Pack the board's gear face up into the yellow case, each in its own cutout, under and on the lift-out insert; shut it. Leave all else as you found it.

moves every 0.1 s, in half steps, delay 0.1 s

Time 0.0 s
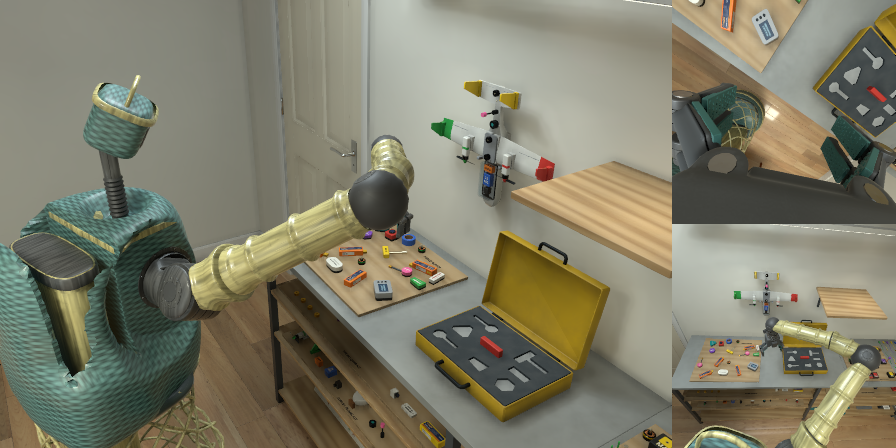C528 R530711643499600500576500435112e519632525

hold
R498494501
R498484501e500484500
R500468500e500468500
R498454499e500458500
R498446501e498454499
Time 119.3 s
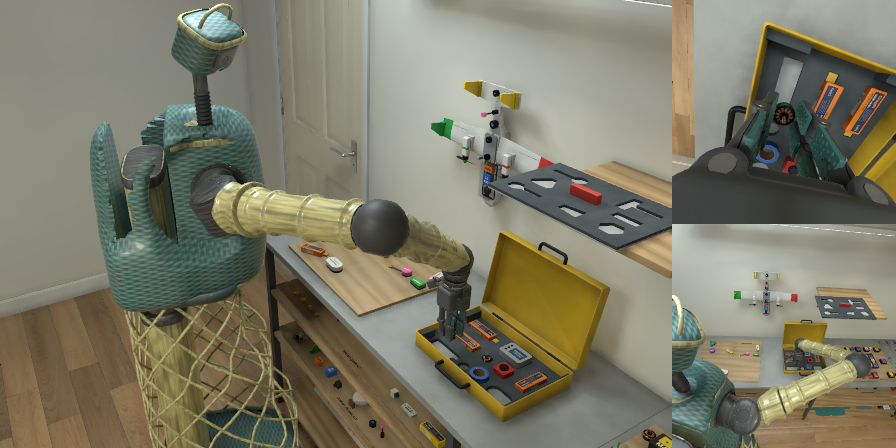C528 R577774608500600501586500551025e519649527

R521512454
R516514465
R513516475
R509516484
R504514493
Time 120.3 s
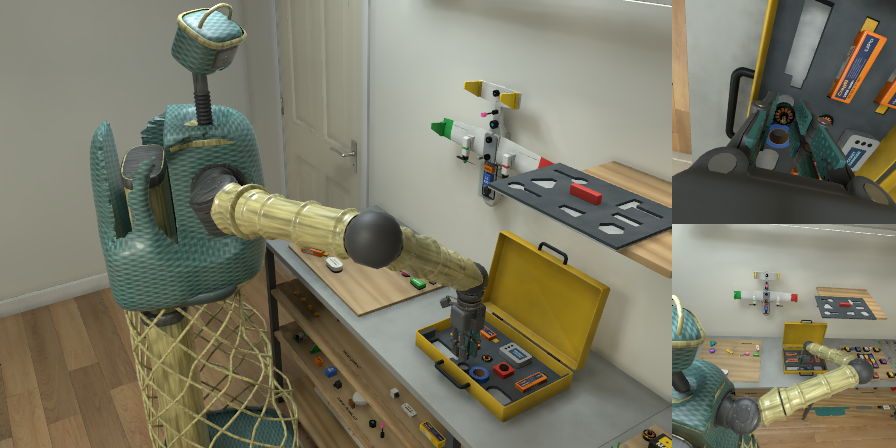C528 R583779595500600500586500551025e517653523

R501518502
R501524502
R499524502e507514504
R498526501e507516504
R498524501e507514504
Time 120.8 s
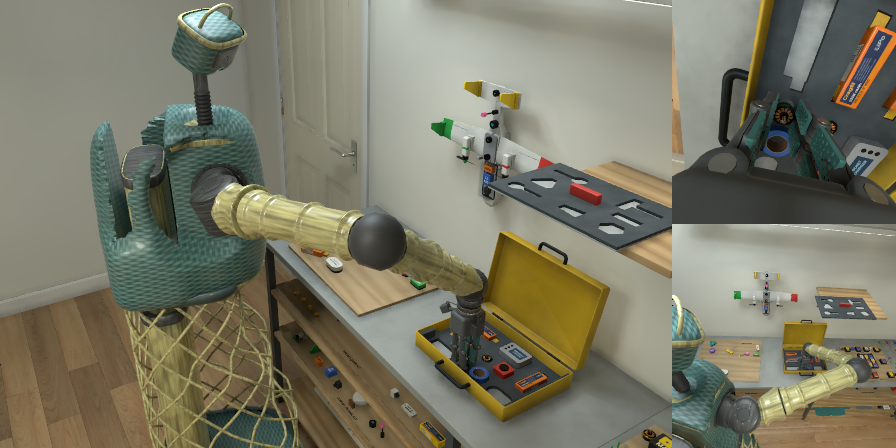C528 R584786595500600500586500551025e519656525

R499518502
R499512502
R499512502
hold
hold
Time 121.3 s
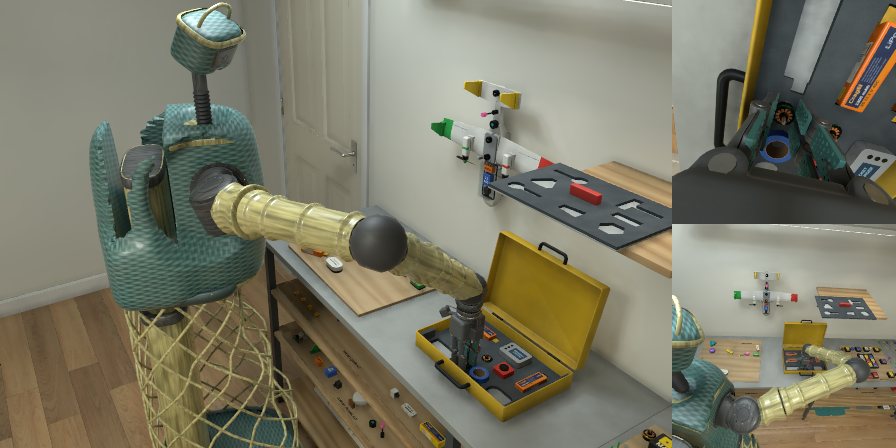C528 R584788595500600500586500551026e520656525

hold
R499500502
R497490503
R497480503
R498478501
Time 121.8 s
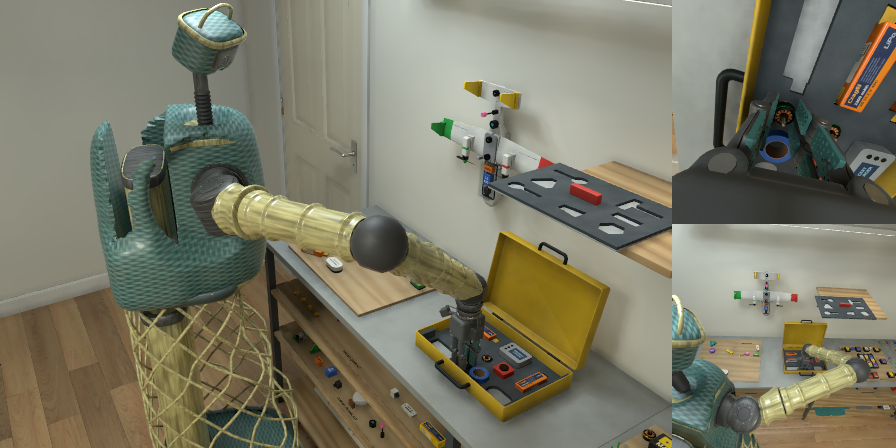C528 R584787596500600500586500551026e520656525

R498486499
R500494500
hold
hold
R500500500497500497500
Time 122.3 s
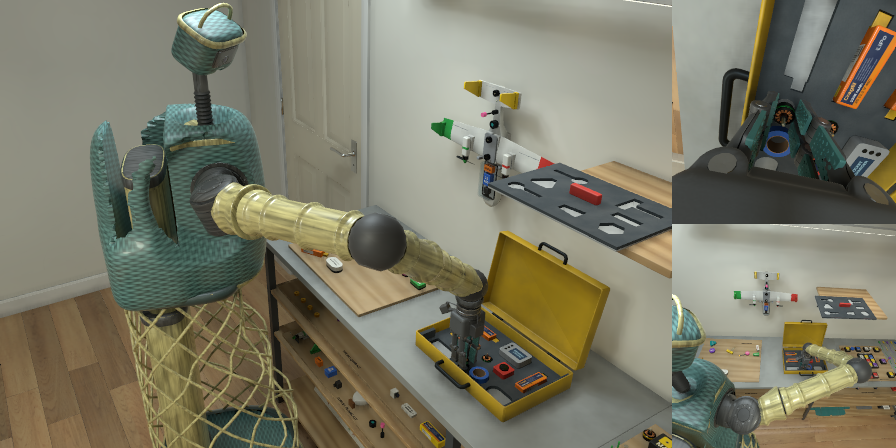C528 R584785595500600500586500551026e519655524

R502500501493500496500
R501502502489500495500
R501504504489500495500
R499506504
R499508502
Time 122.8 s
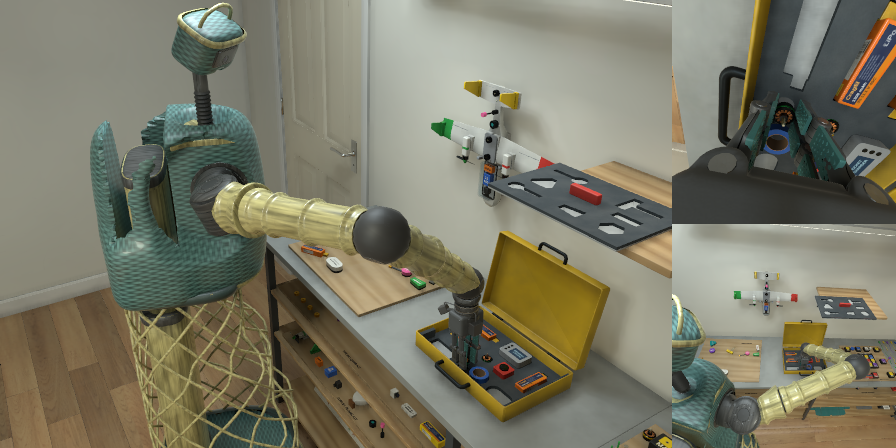C528 R584785596504600493586500550026e521653527

R498512499
R500512500
R499508502e501512498
R499504502e497506495
R498502501501500498500
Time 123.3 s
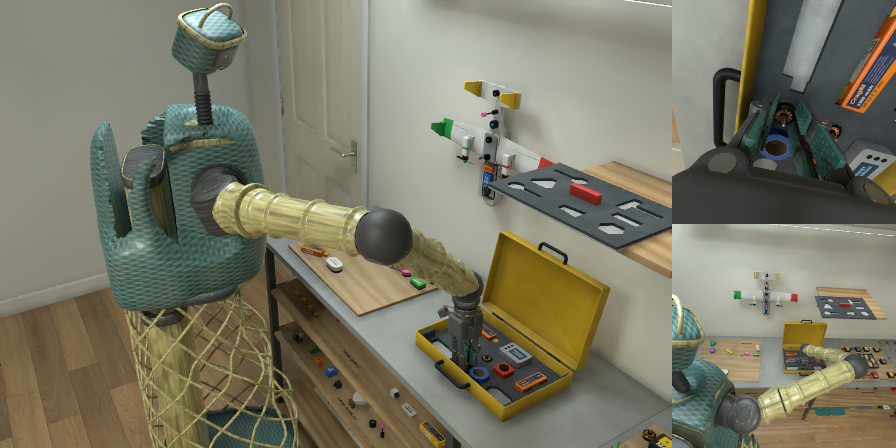C528 R584788596504600493586501550026e522654528

hold
hold
hold
R500498500500500500516
hold
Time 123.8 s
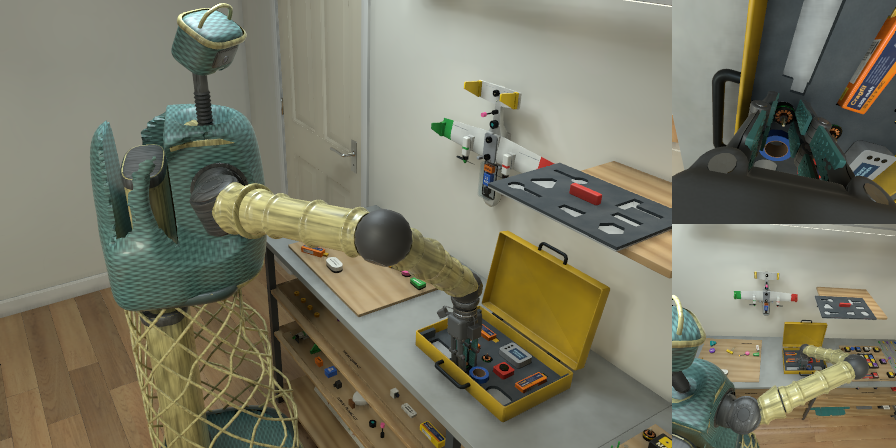C528 R584788596504600493586500550026e522655528

hold
R499500502
hold
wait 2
R498476501
R496454505501500502500
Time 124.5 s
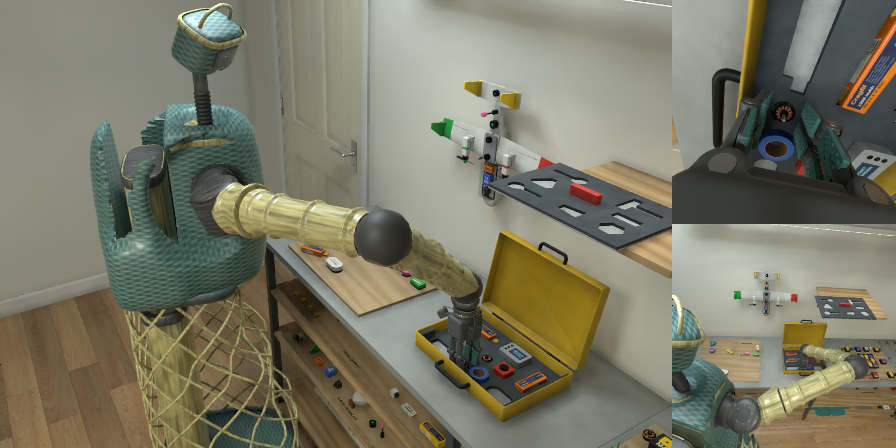C528 R584789595504600493586500550042e522655528

R492438514505498504500e477480479
R483434524509498505500e474484476
R473440538509496505500e480482484
R462450552507494506500e492480498
R453462570503494503500e506480514
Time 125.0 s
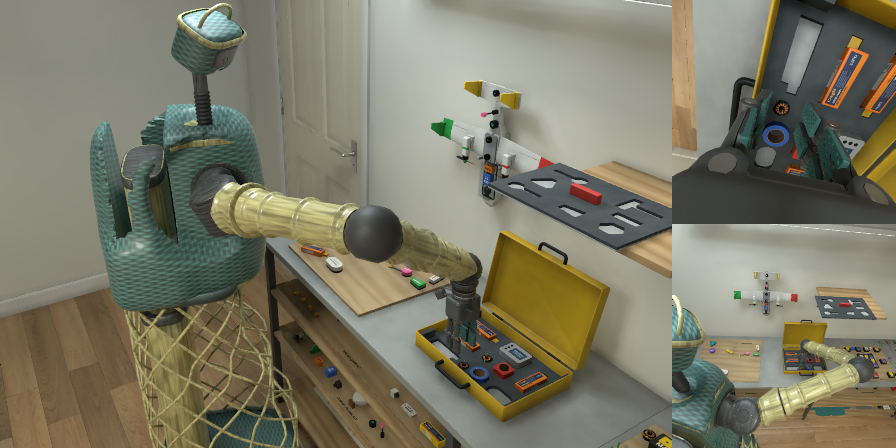C528 R580774600502600499585499552042e516649523

R448470581499492502500e518478526
R440482587499492502500e526482534
R438492588500492500500e530484540
R438498588500492500500
R437498590502492501500
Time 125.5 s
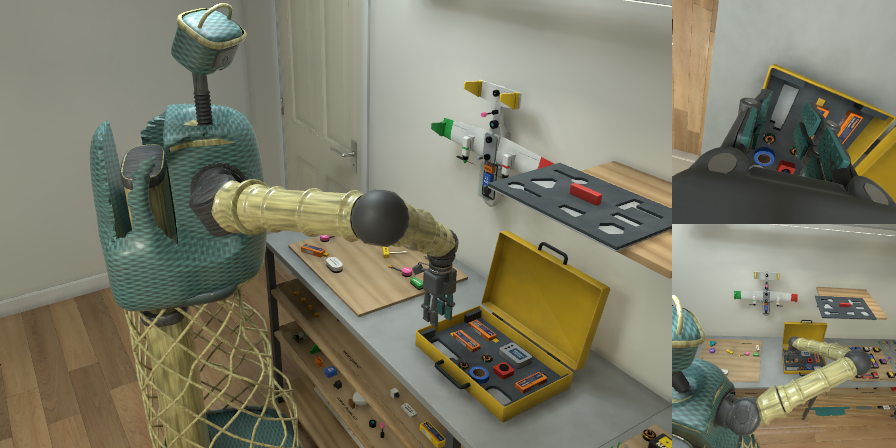C528 R566767621501600500581500558042e521644531

R438500593502492501500e539488559
R438500593502492501500e542492566
R436500592499492502500e544492573
R437500590499490502500e543494577
R437500590502490501500e539494582
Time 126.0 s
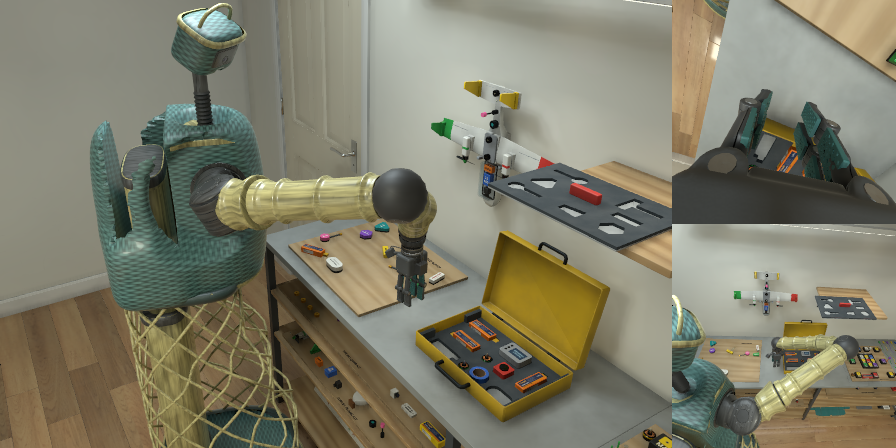C528 R549767645500600500577500564042e533640549

R437498590502492501500e537494581
R437498590502492501500e536500591
R437500590502492501500e534500593
R439500591502492501500e531502596
R437500590500492500500e529506604
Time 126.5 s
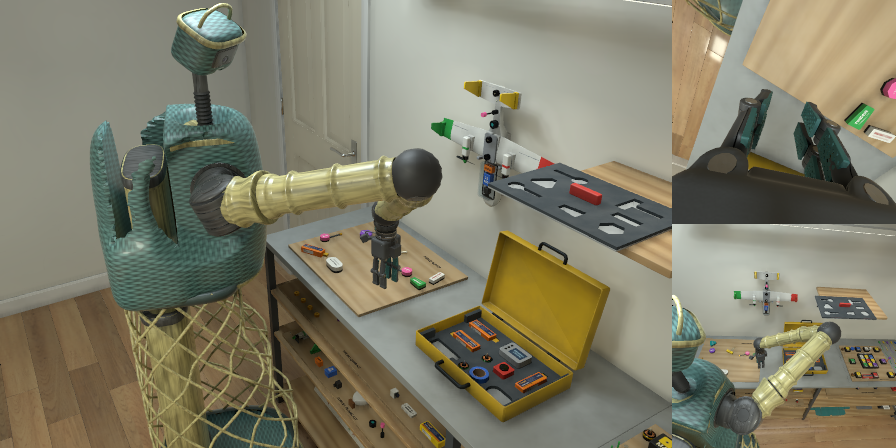C528 R532767670500600500571500570042e543639573

R437500590500492500500e525506603
R437500590502490501500e519508603
R437500590502490501500e514508604
R437498590502492501500e509510607
R437498590500492500500e507510608
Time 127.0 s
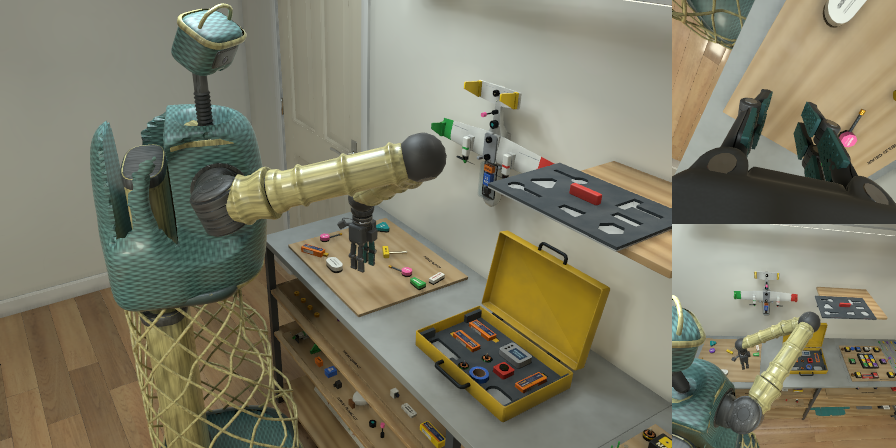C528 R515767694500600500565500576042e549640602

R438500588500492500500e501510608
R435500590502492501500e498516603
R437500590502492501500e491516604
R439500589502492501500e485512606
R438502588502492501500e482516601
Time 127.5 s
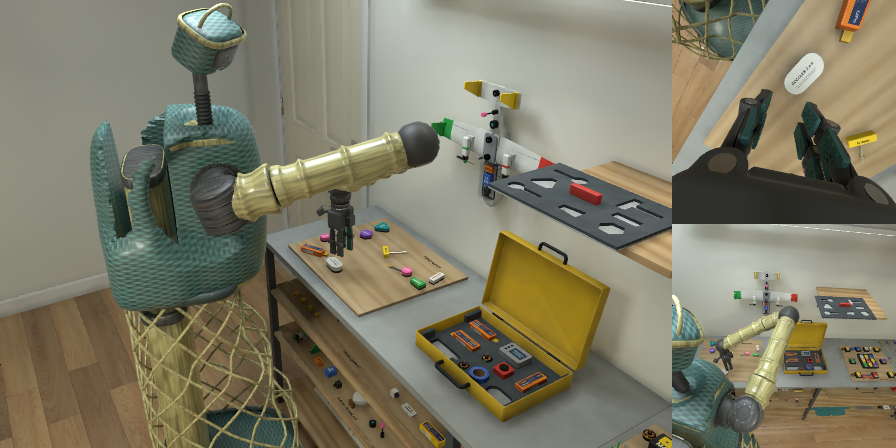C528 R498767718501600500559500580042e549643632

R438500586502492501500e479518596
R442502581500492500500e476516593
R448504575500492500500e477518581
R452508565502494501500e478520569
R459510555502496501500e479516559
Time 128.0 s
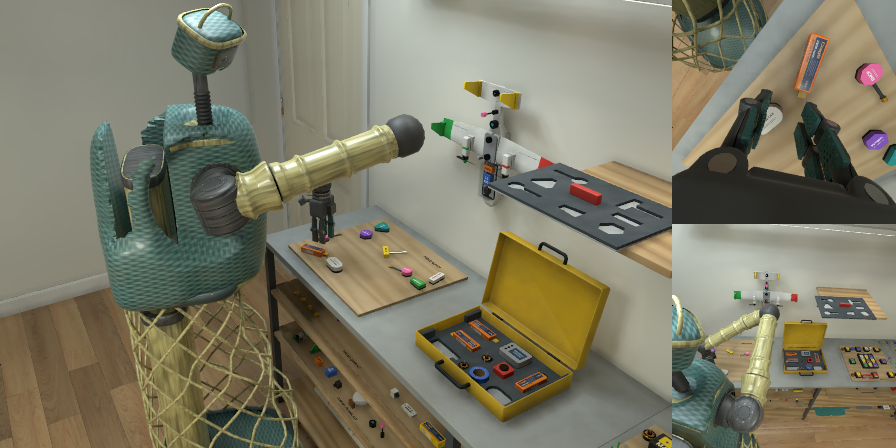C528 R481768742500600499553500585042e542649662

R469510545502496501500e483518547
R475512537
R482514528
R487518517
R493518510
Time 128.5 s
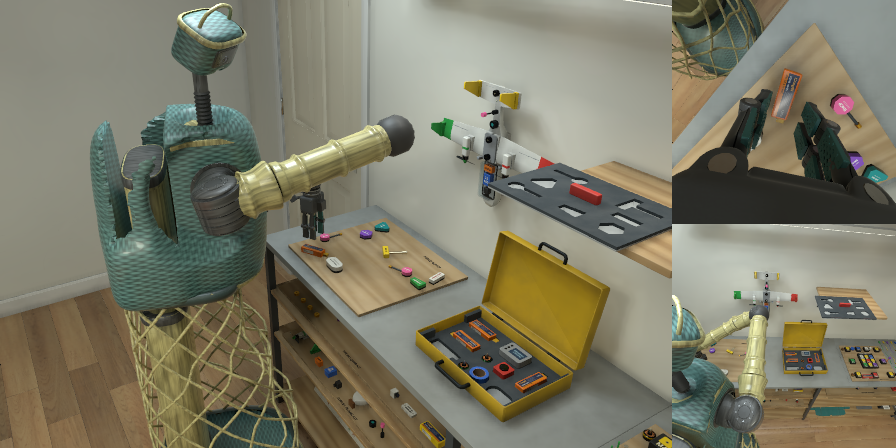C528 R474771752500600500551500586042e538652671

hold
R498502501
hold
hold
R501522496500500500505e501516502
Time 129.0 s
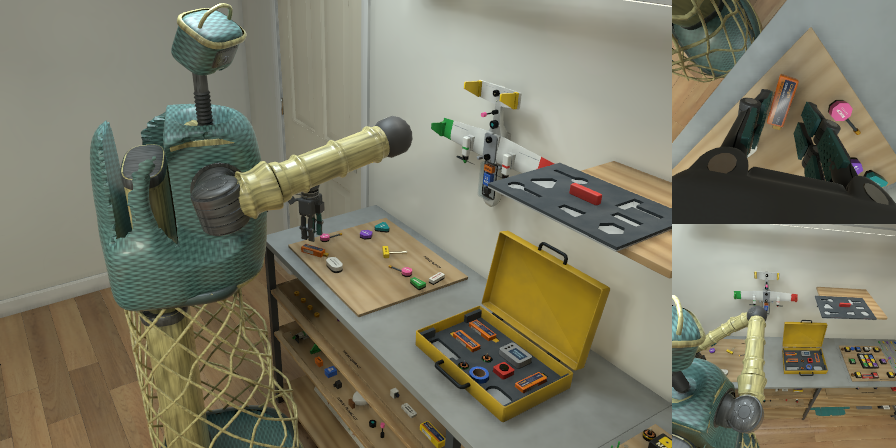C528 R473773754500600500551500586042e537654673

R504544493e503532505
R504552495500502500500e502534507
R501548498e499530510
R498536499e497524510
R500526500
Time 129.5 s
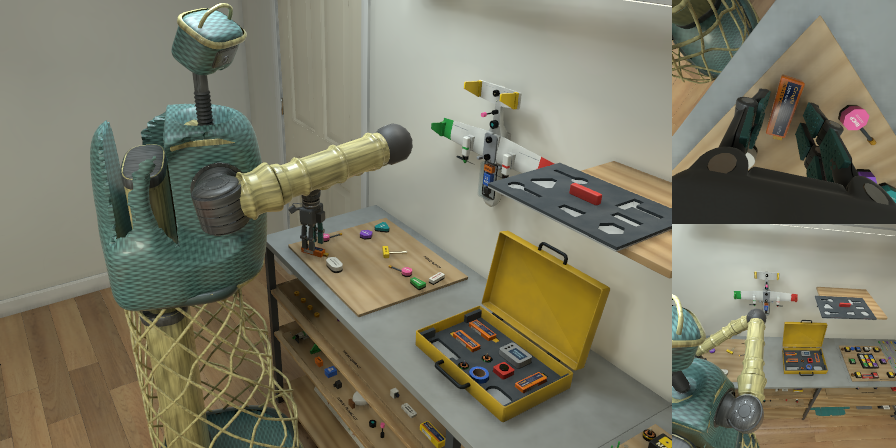C528 R473783753500600500552500586047e537660675

R501512498
hold
hold
hold
R499500502500500500460
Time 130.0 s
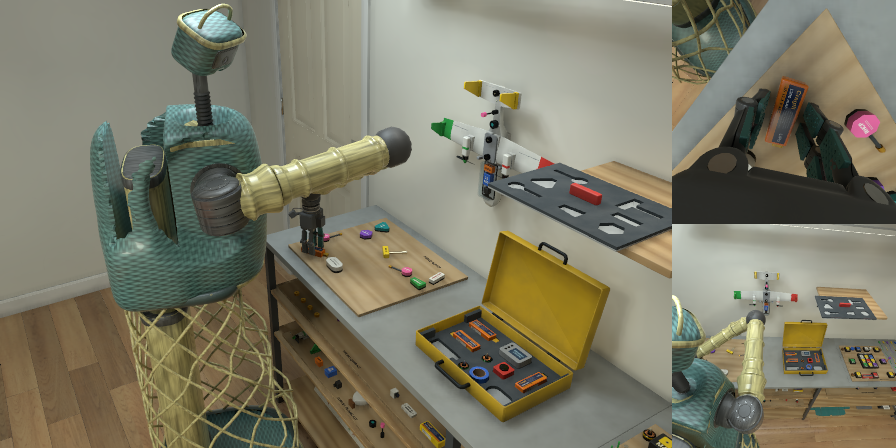C528 R473786752500600500552500586047e537662675

R500500500500500500460
R500500500500500500460
R500500500500500500467
hold
hold
R500488500
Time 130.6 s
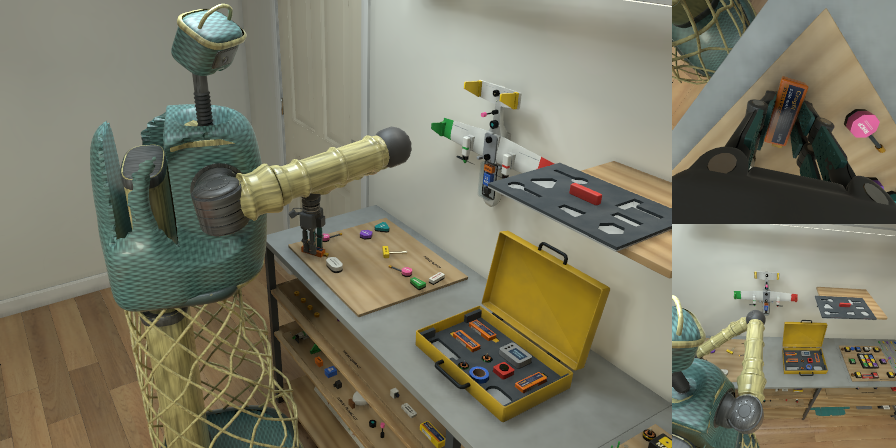C528 R473786753500600500552500586030e537662675

R501466496
R507452490e508468477
R517448478500502500500e515468463
R530452461500504500500e519464449
R538460446499506502500e525466432
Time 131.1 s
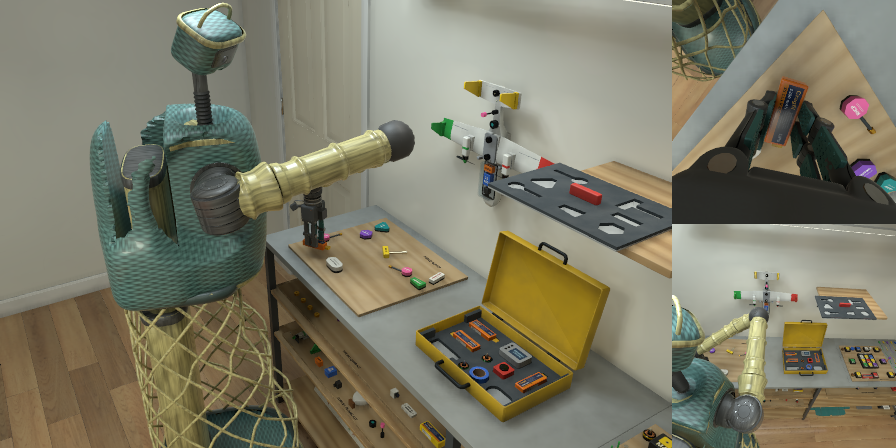C528 R476777749500600500552499585030e539656671

R548470433499508502500e526468422
R558480421498508499500e530470409
R562486414498508499500e527476404
R565492410498510499500e525478399
R565498410498510499500e521482398
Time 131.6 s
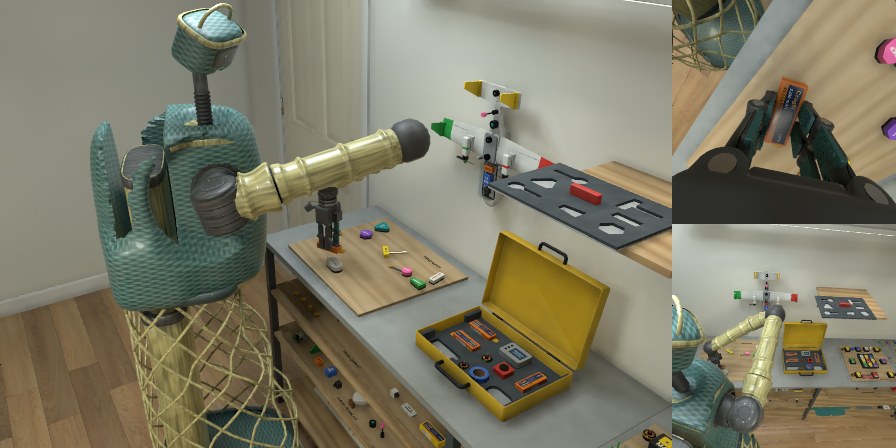C528 R490770729500600500558500581030e546648648

R564500412500510500500e517484397
R564500412500510500500e510484397
R565500410498510499500e507486394
R563500410498510499500e503488395
R565498410498510499500e497486393
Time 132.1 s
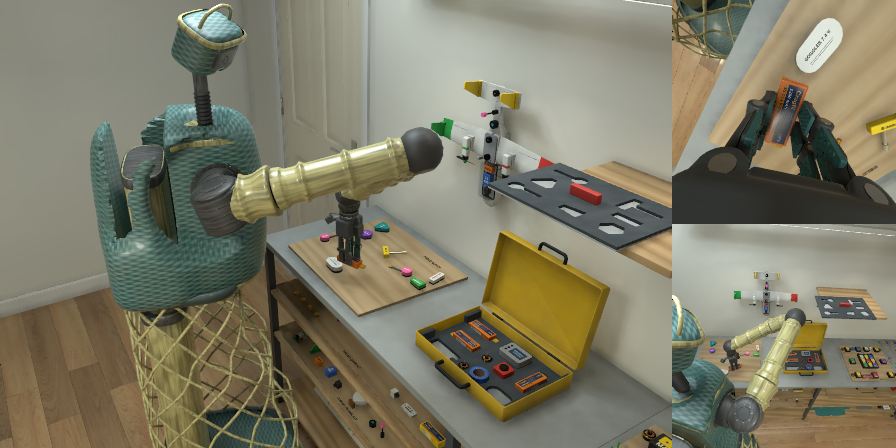C528 R508770705500600500566500575030e550644619

R564498412498510499500e493488394
R562498412500508500500e488490397
R565500410500508500500e484490396
R565500410498510499500e479494396
R564498412498510499500e475496399
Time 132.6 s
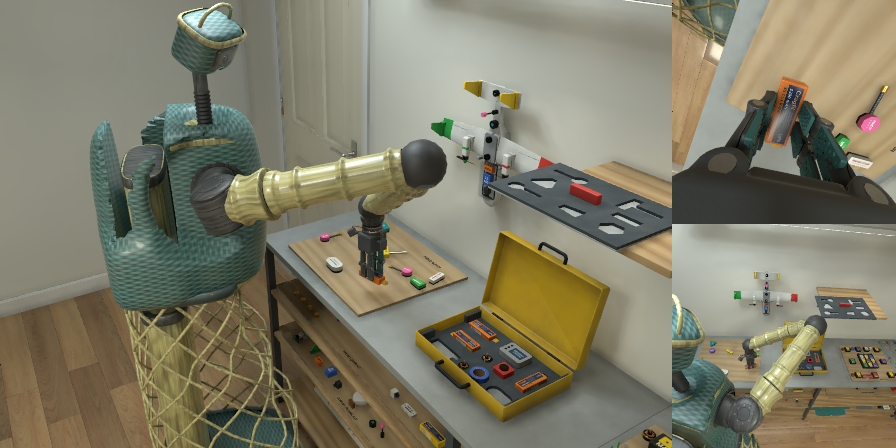C528 R527770678500600501573500568030e547641584

R564498412498510499500e471494403
R565498410498510499500e468496406
R563500410498510499500e467498412
R562500412498510499500e465500417
R564498412499510498500e463502419
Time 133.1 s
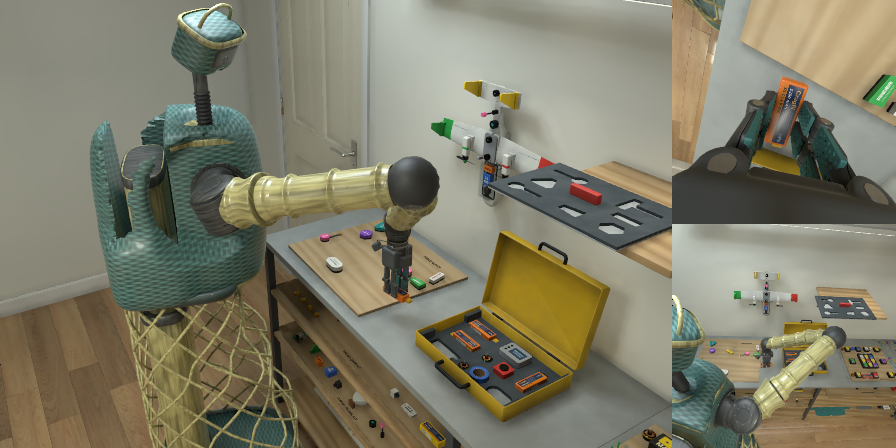C528 R543770657499600500578500562030e540640563

R564498412499508498500e460504420
R562500412500508500500e460506428
R559502415500510500500e464508438
R558500421498510499500e468510445
R551504429498508499500e473510457
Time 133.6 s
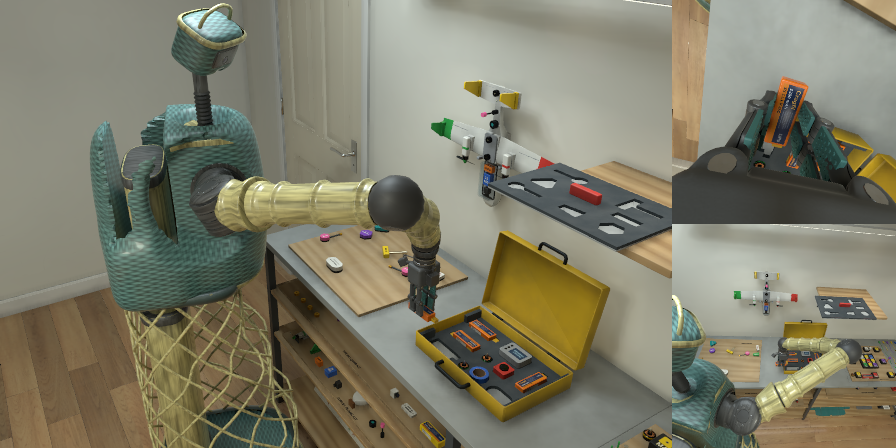C528 R560770633500600501584500555030e529642542

R545506438498506499500e478512467
R538508448498506499500
R531510457
R524514467
R519514476
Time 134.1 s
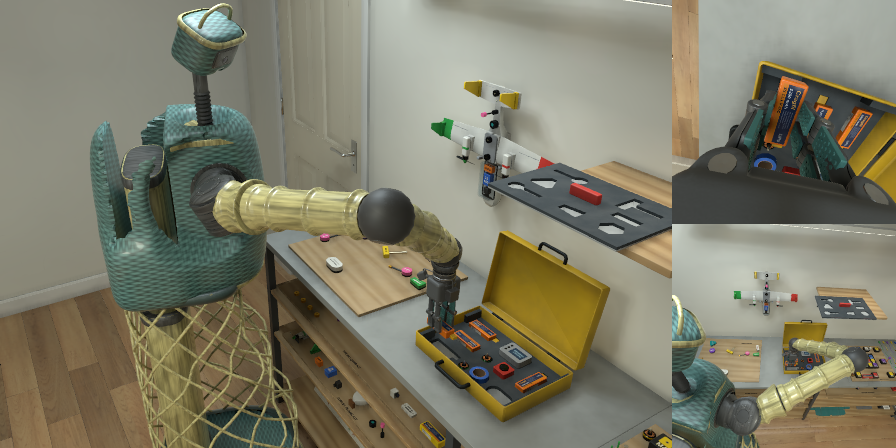C528 R571773618500600500586500551030e523645533

R513518485
R506522493501502498500e504518499
R501520498
R498508499500500500500
hold
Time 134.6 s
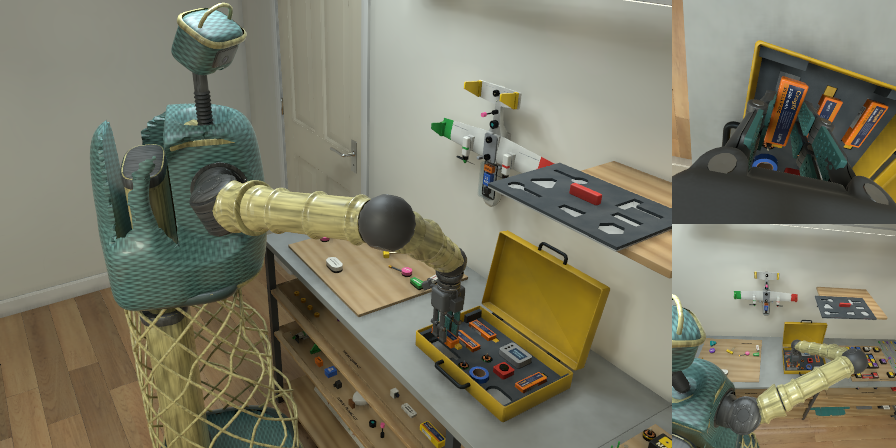C528 R573778615500600500587500550030e524648532

hold
R499498502
R499504502
R498514499
R498522499
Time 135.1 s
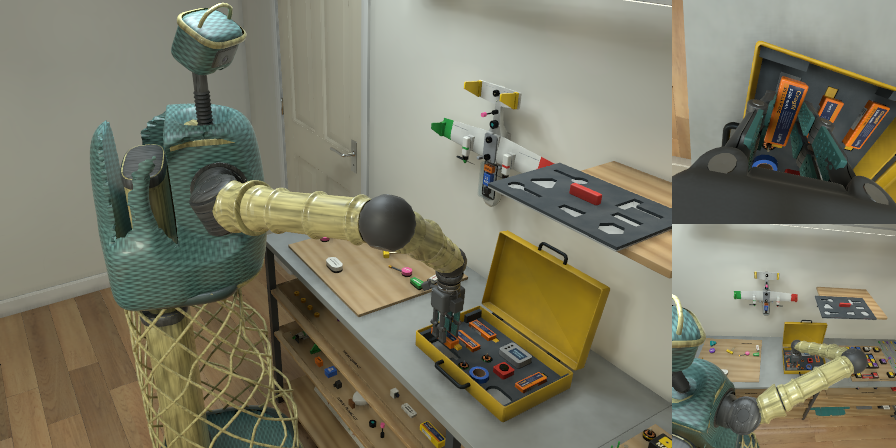C528 R573779615500600500586500550030e524649532

R498526501
R499526502
R500528500
R498524499e505514504
R498518501e504514501
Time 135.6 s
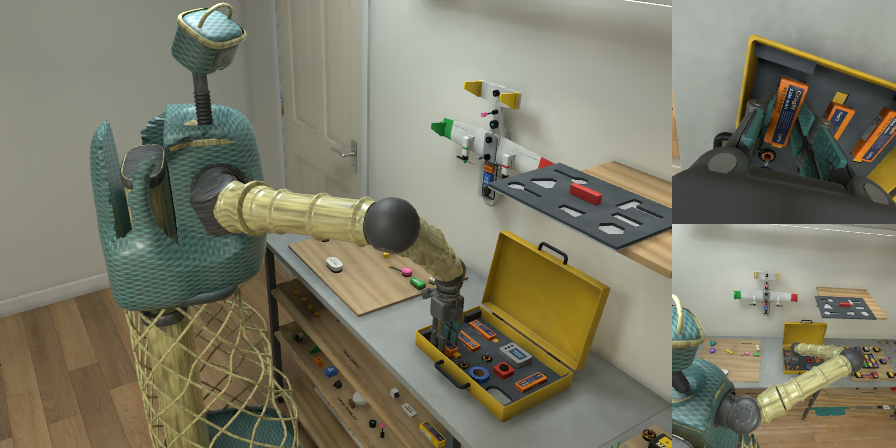C528 R573787615500600500586500550030e527651535

R498510501
hold
hold
R500500500500500500513
hold
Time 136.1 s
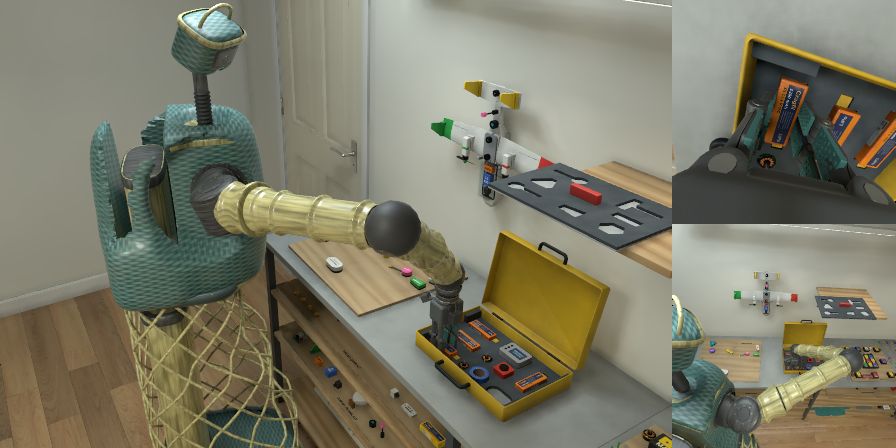C528 R573789615500600500586500550030e527653535

hold
R499498502
R499494502
R499478502
R497458503
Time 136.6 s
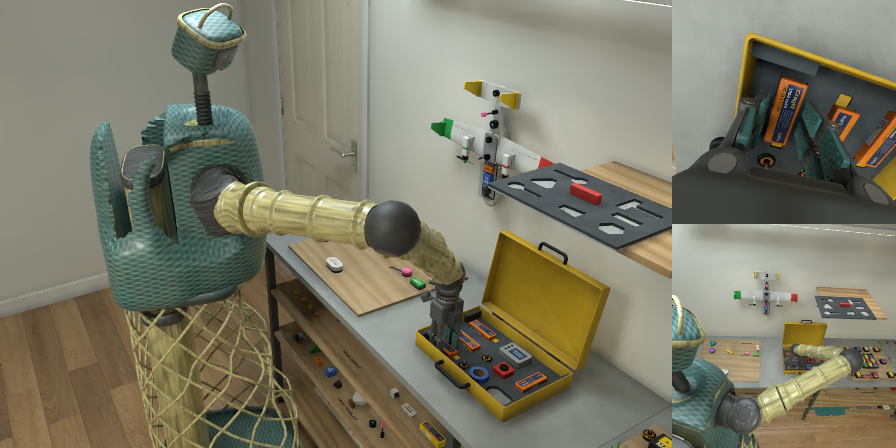C528 R573788615500600500586500550044e527653535

R490440512e483472487
R485434523e484472489
R475440537500502500500
R464448552
R453460570e514470531
